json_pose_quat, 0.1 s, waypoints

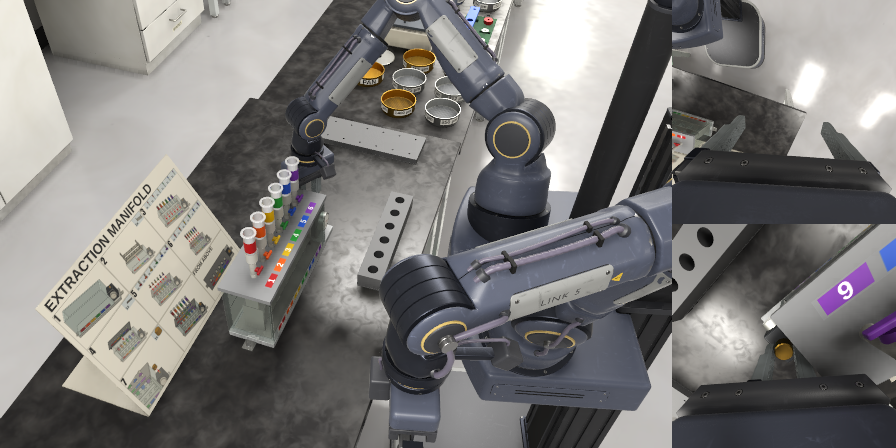R 477 -259 105, 0 0 -100, 75 66 0, 26. L 281 449 432, 0 0 -100, 0 100 0, 110. Base. Camera 334 807 1115, 5 -70 -71, -100 -8 0
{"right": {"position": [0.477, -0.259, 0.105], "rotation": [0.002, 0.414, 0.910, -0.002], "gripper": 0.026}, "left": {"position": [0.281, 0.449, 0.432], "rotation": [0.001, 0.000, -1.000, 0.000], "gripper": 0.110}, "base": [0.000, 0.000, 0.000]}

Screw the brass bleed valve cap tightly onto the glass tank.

{"right": {"position": [0.476, -0.258, 0.106], "rotation": [0.001, 0.565, 0.825, -0.002], "gripper": 0.000}}
